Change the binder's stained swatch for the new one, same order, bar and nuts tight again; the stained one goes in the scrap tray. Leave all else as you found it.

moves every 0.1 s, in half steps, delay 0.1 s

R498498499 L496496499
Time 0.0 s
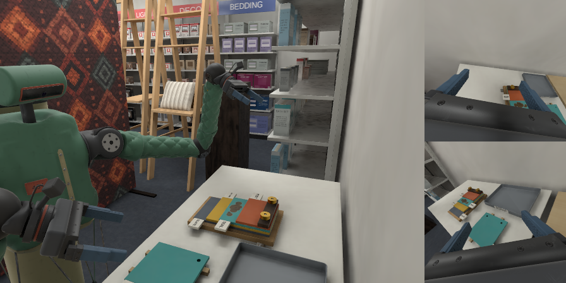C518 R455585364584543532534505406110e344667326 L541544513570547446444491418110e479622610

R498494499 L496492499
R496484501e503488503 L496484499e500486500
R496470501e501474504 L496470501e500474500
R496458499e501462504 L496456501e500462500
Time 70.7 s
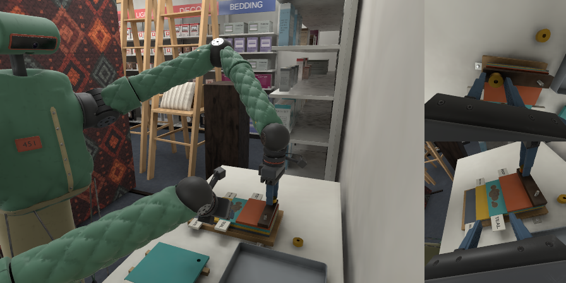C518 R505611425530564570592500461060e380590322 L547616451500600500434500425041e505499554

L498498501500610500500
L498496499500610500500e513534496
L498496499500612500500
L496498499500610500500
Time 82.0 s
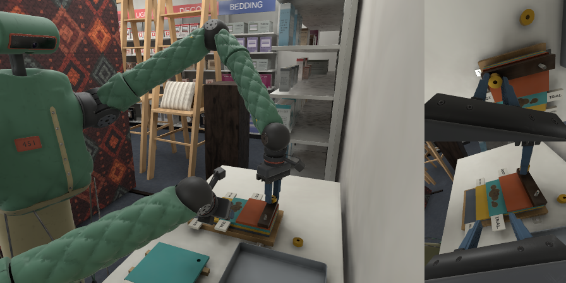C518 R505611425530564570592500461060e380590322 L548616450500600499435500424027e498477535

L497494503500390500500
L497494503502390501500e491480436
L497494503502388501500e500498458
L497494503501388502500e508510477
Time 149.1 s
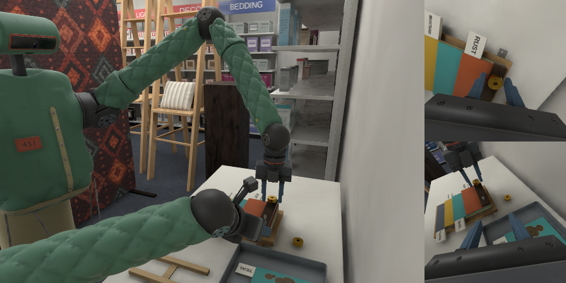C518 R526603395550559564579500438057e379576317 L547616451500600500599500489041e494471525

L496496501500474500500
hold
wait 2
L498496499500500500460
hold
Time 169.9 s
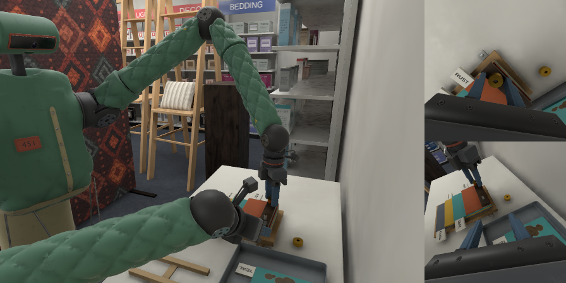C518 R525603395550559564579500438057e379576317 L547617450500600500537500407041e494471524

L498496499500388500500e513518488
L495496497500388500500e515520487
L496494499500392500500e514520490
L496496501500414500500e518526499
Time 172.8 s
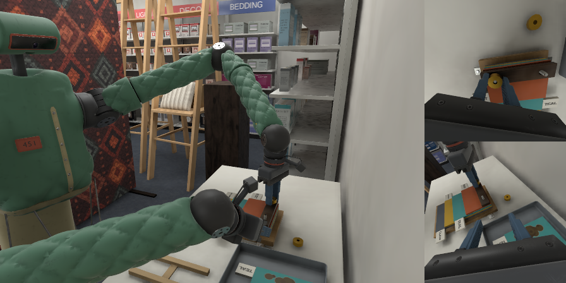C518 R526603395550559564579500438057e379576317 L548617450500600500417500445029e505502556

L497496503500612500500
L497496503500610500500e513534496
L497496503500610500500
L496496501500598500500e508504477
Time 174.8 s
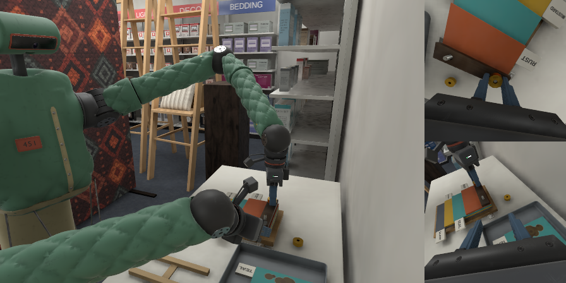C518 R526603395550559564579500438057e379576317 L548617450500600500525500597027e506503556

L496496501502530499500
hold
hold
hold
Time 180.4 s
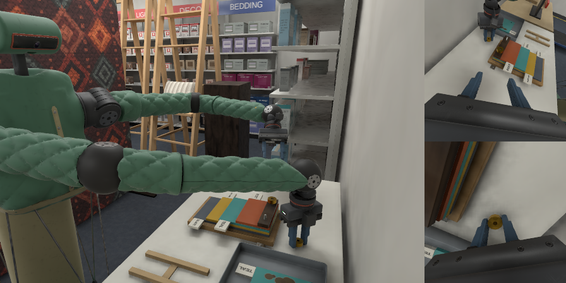C518 R560633416500600500594500535029e436558391 L557596492489562422401500514055e471560623

R496476499500490500500
R496456499500482500500
R494440500500474500500
R494426500500468500500
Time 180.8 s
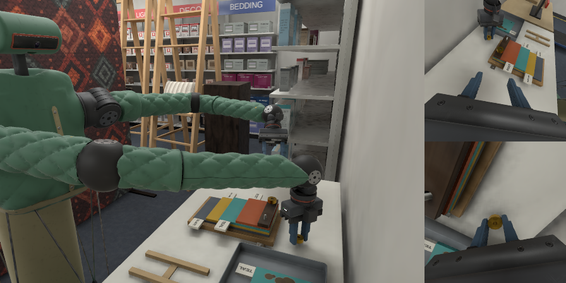C518 R560627416500600500590500544029e435554389 L557596492489562422401500514055e471560623

R494416500500462500500
R481422508500450500500
R464434513500436500500
R448458520500428500500 L496496499
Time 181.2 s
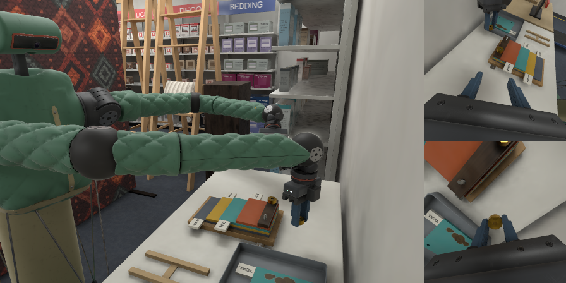C518 R558611418500600499571500571029e433545383 L557596492489562422401500514055e471560623

R437480525502424501500
R432494531502424501500
R432498531501424502500
R440504529501434502500
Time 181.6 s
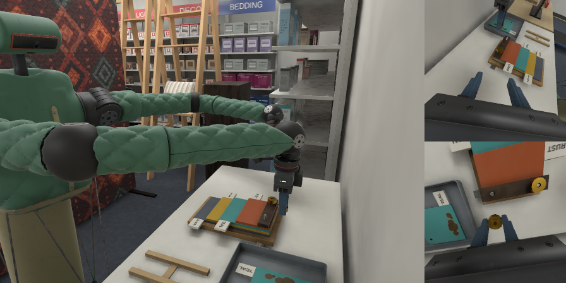C518 R545608423500600500522500597029e428543370 L557596492489562422401500514055e471560623

R452512521501448502500
R470518511500468500500
R485518507
R494510502
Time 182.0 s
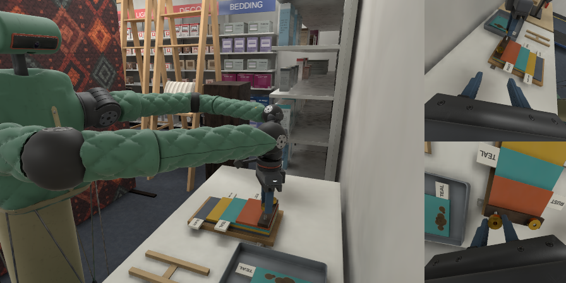C518 R538611427500600500490500600029e426544366 L557596492489562422401500514055e471560623

R496502501500500500500
hold
hold
R498500499
R498504499
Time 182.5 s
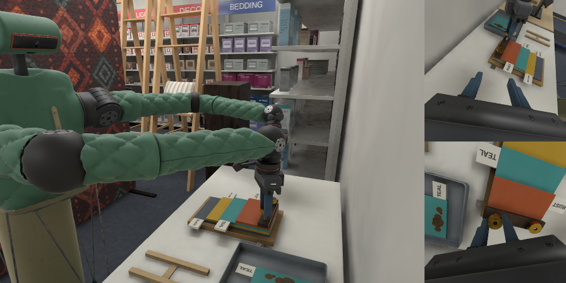C518 R538612427500600500490500600029e426545366 L557596492489562422401500514055e471560623

R498508499
R496508501
R496506501
R496504499
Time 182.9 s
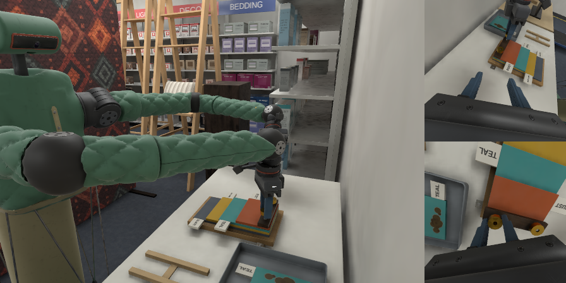C518 R538614427500600500490500600029e426546366 L557596492489562422401500514055e471560623

hold
hold
hold
R496500499
R496504499500504500500
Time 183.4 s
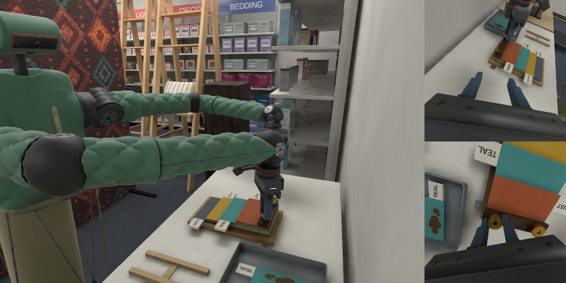C518 R538615427500600500490500600029e426546366 L557596492489562422401500514055e471560623

R496504499500528500500e511508524 Le512476492
R496500499500556500500
R496500499500582500500
R496500499500600500500
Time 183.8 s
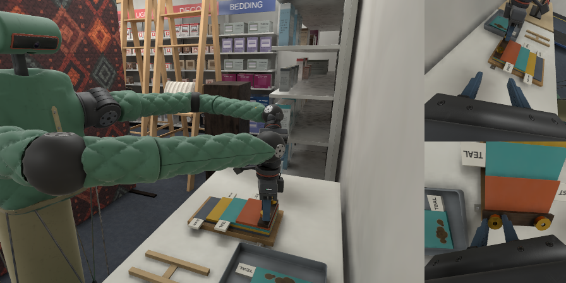C518 R538616427500600500527500596029e426546366 L557596492489562422401500514055e471559623

R496500501500608500500
R496500501501614502500
R496500501500612500500
R496500501500612500500
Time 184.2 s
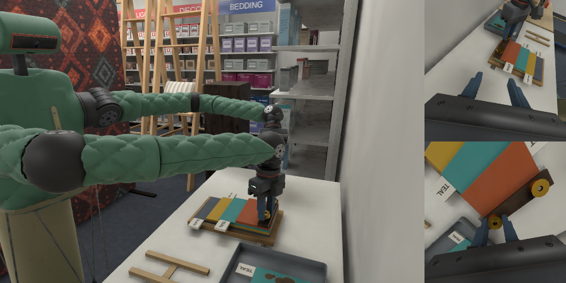C518 R538616427500600500589500546029e426545366 L557596492489562422401500514055e471559623

R496500501500612500500
R496500501500612500500e514500525
R497500503500612500500
R497500503500612500500
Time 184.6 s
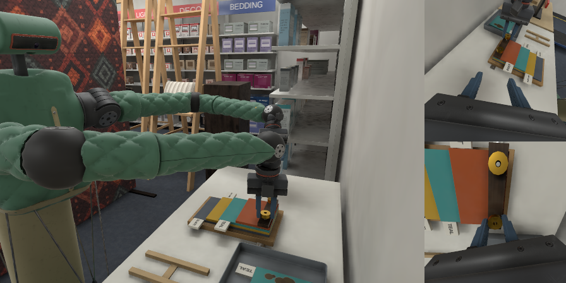C518 R537616427500600500594500467029e426542367 L556596492489562422401500514055e471560623

R499500502500612500500
R499500502500612500500
R499500502500612500500
R499500502500610500500
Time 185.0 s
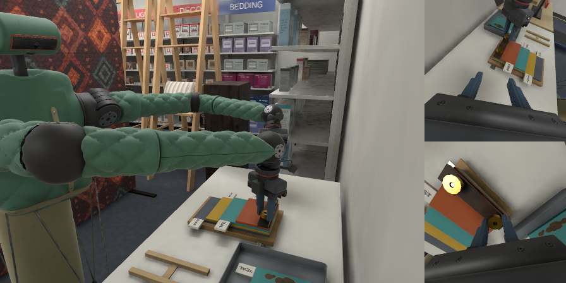C518 R537616427500600500540500408029e426541367 L556596492489562422401500514055e471560623

R499500502500612500500
R500500500500612500500
R500500500500610500500
R500500500499610498500
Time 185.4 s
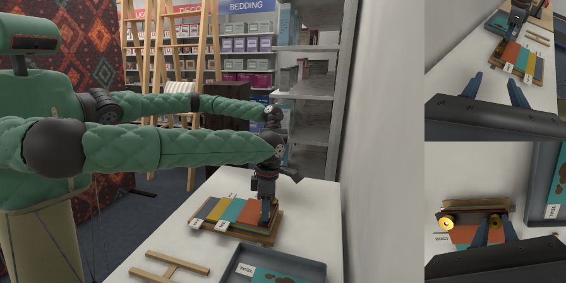C518 R537616427499600500460500408029e427539368 L557596492489562422401500514055e471560623

R500500500499612498500
R500500500500612500500e512498526
R500500500499612498500
R499500498499612498500
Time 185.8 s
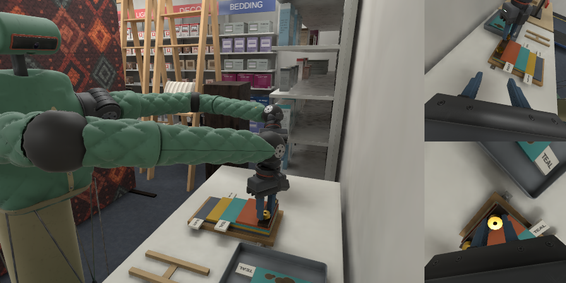C518 R537616428500600500406500466029e427535369 L557596492489562422401500514055e471559623

R499500498500614500500
R498498499500608500500
R498498499500582500500
R498498499500554500512
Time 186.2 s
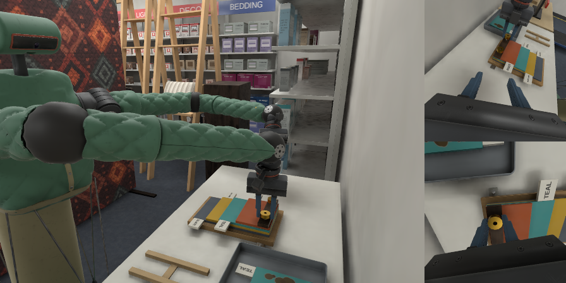C518 R538616427500600500408500539029e427532370 L557596492489562422401500514055e471559623

R498496499500526500500
hold
hold
R496496499500494500500
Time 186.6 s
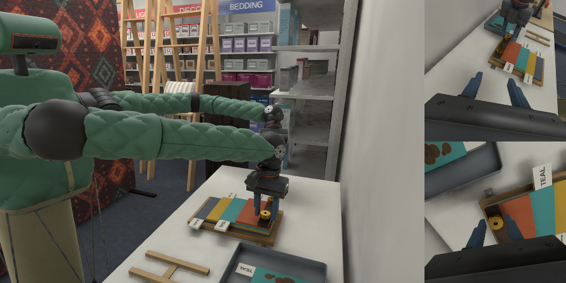C518 R538616427500600500413500549041e427532370 L557596492489562422401500514055e471559623

R496496499500472500500
R496498501499446498500
R498498501499418498500
R498496499500400500500
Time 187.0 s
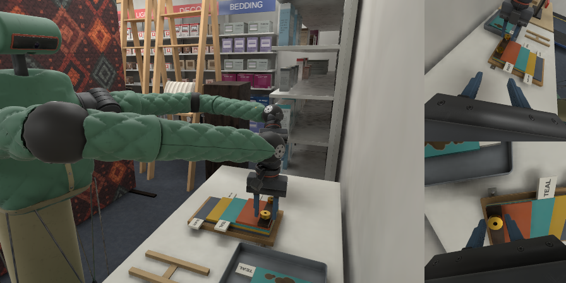C518 R538616427500600500401500514041e427533369 L557596492489562422401500514055e471559623

R498496499500392500500
R496498499500388500500
R496496501500390500500
R496496501500388500500
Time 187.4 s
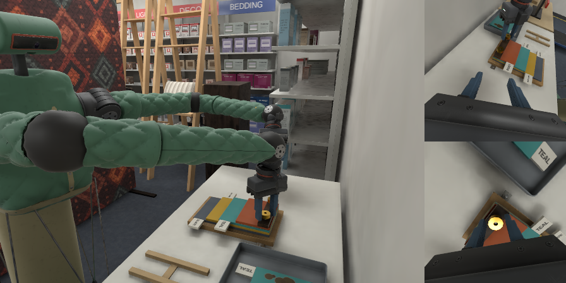C518 R538616427499600500422500438041e427537368 L557596492489562422401500514055e471560623

R496496499499390498500
R498498499499388498500
R498498499500388500500
R496498501500388500500
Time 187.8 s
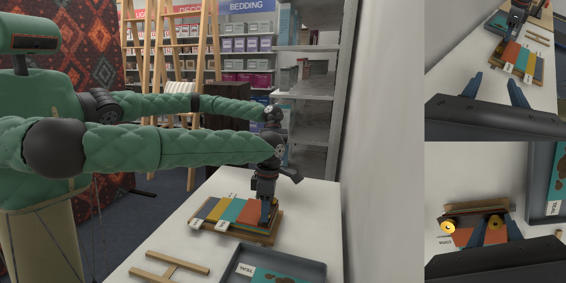C518 R538616427500600500493500400041e427540367 L557596492489562422401500514055e471560623

R496496501500390500500
R496496501500388500500
R496496499500388500500
R496496499500390500500
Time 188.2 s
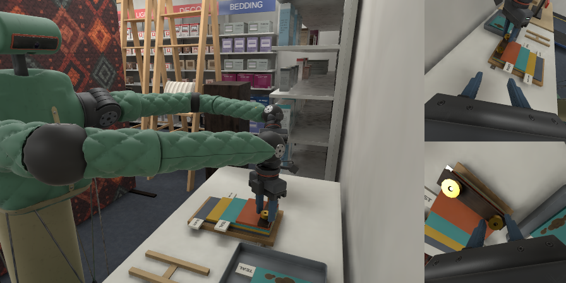C518 R538616427500600500568500426041e426542367 L557596492489562422401500514055e471560623

R498496501502388499500
R498496501502388499500e513516521
R498498499500390500500
R496496499500388500500
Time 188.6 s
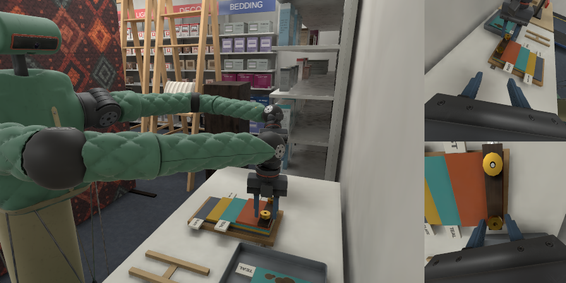C518 R538616427500600500600500499041e426543367 L557596492489562422401500514055e471560623

R496496499500388500500
R498496499500390500500
R496498501500390500500
R496498501500388500500
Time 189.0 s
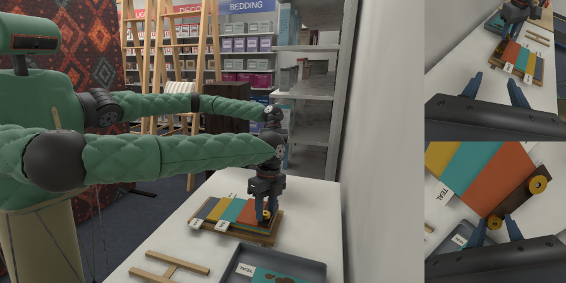C518 R538616427500600500568500574041e426545366 L557596492489562422401500514055e471560623

R498496499500390500500
R498496499500394500500
R496498499500420500500
R496498499500450500500
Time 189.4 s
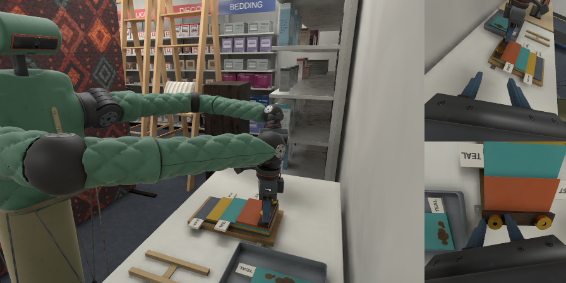C518 R538616427499600500501500600041e426547366 L557596492489562422401500514055e471560623

R498496501500476500500
hold
hold
R496496499499500498500
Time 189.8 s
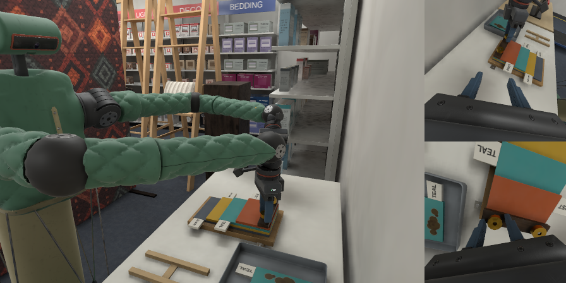C518 R538616427499600500490500600041e426547366 L557596492489562422401500514055e471560623

hold
hold
R498496499500500500460
hold
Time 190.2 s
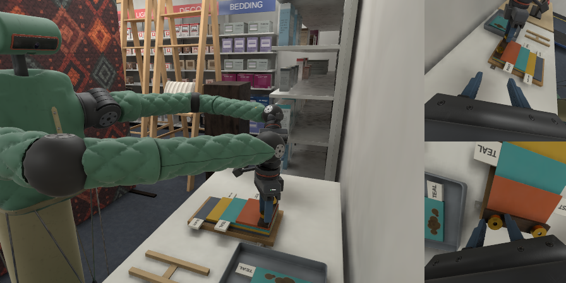C518 R538616427500600500490500600041e426547366 L557596492489562422401500514055e471560623

hold
hold
R496496501500504500500
R496496501500528500500
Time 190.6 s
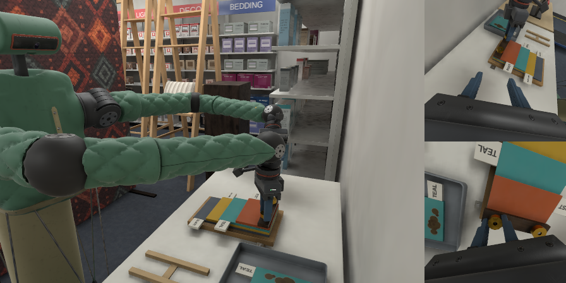C518 R538616427500600500491500600028e426547366 L557596492489562422401500514055e471560623

R496496501500556500500
R496496501502584499500
R496496501502602499500
R496496501500608500500
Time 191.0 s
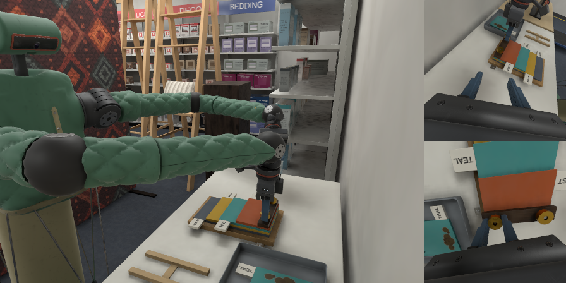C518 R538616427500600500546500589028e426546366 L557596492489562422401500514055e471560623

R496496501500610500500
R496496501500612500500e508500520
R496496501500610500500
R496496501500612500500
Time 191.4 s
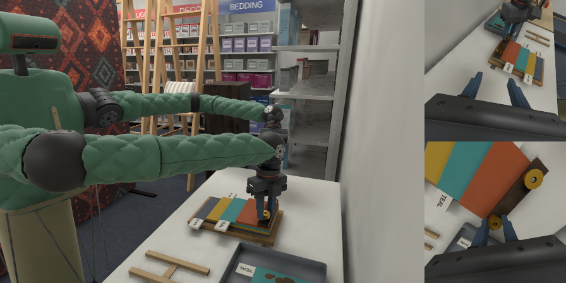C518 R538616427500600500596500527028e426544366 L557596492489562422401500514055e471559623

R496496501500610500500
R496496501500610500500
R498496501500614500500
R498496501500612500500
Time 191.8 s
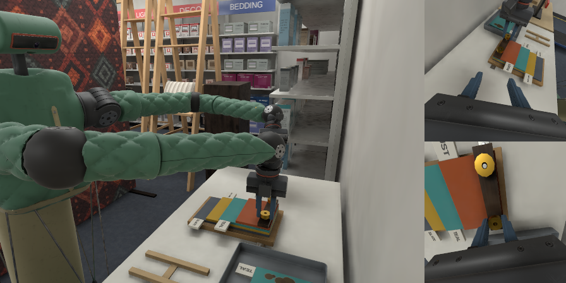C518 R538616427500600500585500447027e426543367 L557596492489562422401500514055e471559623

R496498501500610500500
R496498501500610500500
R496498501500610500500e511496524
R496498501500612500500
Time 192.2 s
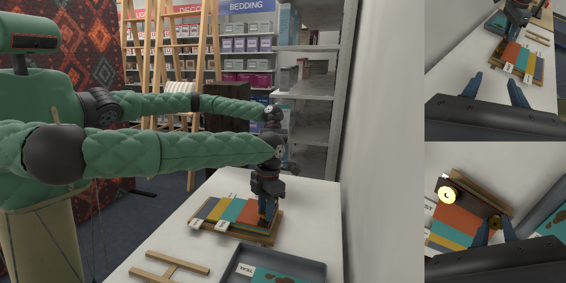C518 R538616427500600500520500402027e426540367 L557596492489562422401500514055e471559623

R496498501500612500500
R496498501500612500500
R496498501500612500500
R496498501500610500500
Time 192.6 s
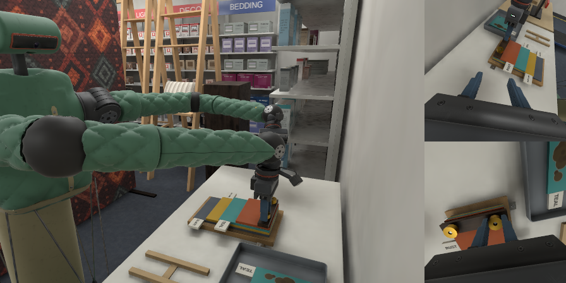C518 R538616427500600500441500419027e427537368 L557596492489562422401500514055e471559623

R496498501500610500500
R496498501500610500500
R496498501500612500500
R496498501500612500500
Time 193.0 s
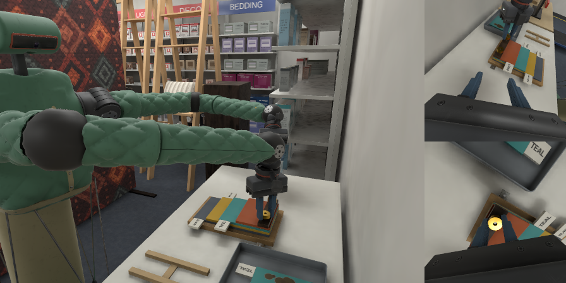C518 R538617427500600500401500487027e427535369 L557596492489562422401500514055e471559623

R498498501500606500500
R498498501500582500500
R498498501500552500514
R498496501500524500500
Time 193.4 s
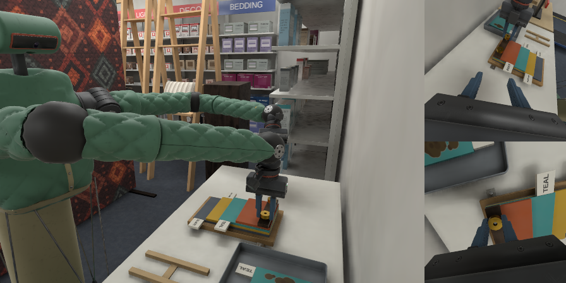C518 R538617427500600500411500546027e427532370 L557596492489562422401500514055e471559623

hold
hold
R496496499500496500500
R496496499500474500500
